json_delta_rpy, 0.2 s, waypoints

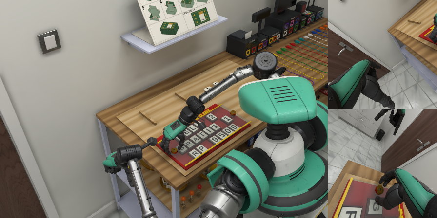R 456 138 892, 0 1 -100, 32 95 1, 37, tips 14 21 124, 24 73 126, 6 72 125, -10 42 59, -22 41 53. L 417 417 982, 0 1 -100, -100 1 0, 72, tips 15 12 123, 15 -106 124, 6 -44 74, -10 -40 66, -21 -39 60. Base. Camera -317 776 1898, 62 -48 -62, -64 -77 -5

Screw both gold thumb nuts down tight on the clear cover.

{"right": {"position": {"x": -0.7, "y": -0.3, "z": 5.6}, "grip": 0.42, "thumb": {"thumb_x": 1.0, "thumb_y": -3.0, "thumb_z": 0.0}, "index": {"index_x": -1.0, "index_y": 3.0, "index_z": -1.0}, "middle": {"middle_x": 1.0, "middle_y": 3.0, "middle_z": 0.0}, "ring": {"ring_x": 0.0, "ring_y": -2.0, "ring_z": 6.0}, "little": {"little_x": 1.0, "little_y": -2.0, "little_z": 4.0}}, "left": {"position": {"x": 0.1, "y": -0.1, "z": 0.1}, "thumb": {"thumb_x": 0.1, "thumb_y": 0.0, "thumb_z": 0.1}, "index": {"index_x": 0.0, "index_y": 0.0, "index_z": 0.2}, "middle": {"middle_x": 0.0, "middle_y": 0.0, "middle_z": 0.1}, "ring": {"ring_x": 0.0, "ring_y": 0.0, "ring_z": 0.1}, "little": {"little_x": 0.2, "little_y": -0.1, "little_z": -0.3}}}
